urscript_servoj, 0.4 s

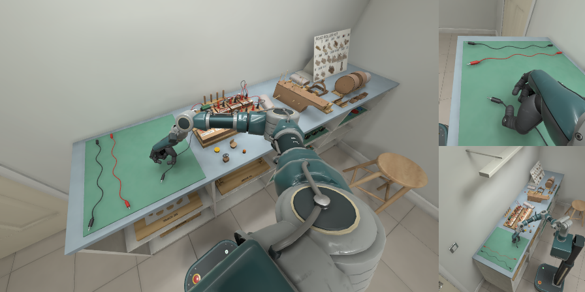R joints 61 48 -76 96 97 -49 -4, 511 -47 861, -31 28 -91, 67 74 0, 12, tips 17 28 106, 17 66 108, 7 43 74, -10 40 66, -21 40 59. Torso joints 681. Base. Head -36 52. Camera 115 -48 1396, 50 -36 -79, -58 -81 0
servoj([1.0717, 0.8299, -1.3190, 1.6697, 1.7014, -0.8545, -0.0704])
rq_move(222)
set_thumb([0.017, 0.028, 0.106])
set_index([0.017, 0.066, 0.108])
set_middle([0.007, 0.043, 0.074])
set_ring([-0.010, 0.040, 0.066])
set_little([-0.021, 0.040, 0.059])
set_torso([0.681])
set_base([0.000, 0.000, 0.0000])
set_head([-0.6207, 0.9005])

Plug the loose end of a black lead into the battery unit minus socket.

servoj([1.0099, 0.7980, -1.3032, 1.5947, 1.7670, -0.8448, -0.1660])
set_thumb([0.017, 0.028, 0.107])
set_index([0.017, 0.067, 0.108])
set_little([-0.022, 0.040, 0.058])
set_head([-0.6216, 0.9021])
